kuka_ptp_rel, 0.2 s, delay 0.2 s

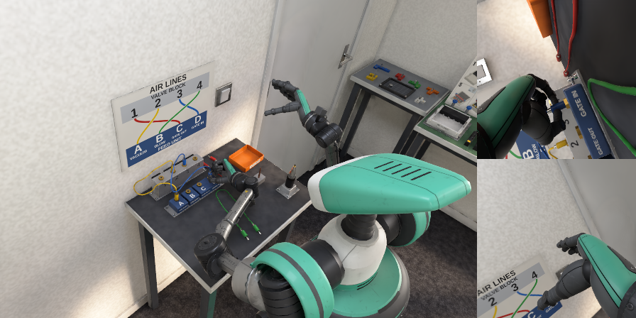R joints 43 20 -13 138 0 -78 86, 511 -145 452, 81 55 -20, 57 -70 43, 96, tips 15 -12 123, 21 106 124, 4 106 125, -13 107 122, -28 104 102. L joints 59 6 -77 73 -21 -70 10, 643 -11 57, 68 66 -33, -70 72 0, 2, tips 19 -35 106, 19 -58 108, 7 -45 63, -10 -43 56, -22 -42 50. Torso joints 277. Base. Camera -148 600 1076, 53 -51 -68, -61 -78 11

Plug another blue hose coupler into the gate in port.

R: PTP_REL {A1 0.04, A2 0.00, A3 0.02, A4 0.03, A5 0.03, A6 -0.05, A7 -0.01}
L: PTP_REL {A1 0.97, A2 1.12, A3 3.27, A4 6.52, A5 6.96, A6 -4.47, A7 -5.78}
L: GRIP(8.6)
L: SET_thumb({thumb_x 0.0, thumb_y 4.3, thumb_z 0.5})
L: SET_index({index_x -0.8, index_y -4.4, index_z -0.1})
L: SET_middle({middle_x 0.0, middle_y 0.4, middle_z 1.9})
L: SET_ring({ring_x 0.1, ring_y 1.0, ring_z 1.0})
L: SET_little({little_x 0.7, little_y 1.3, little_z 1.8})
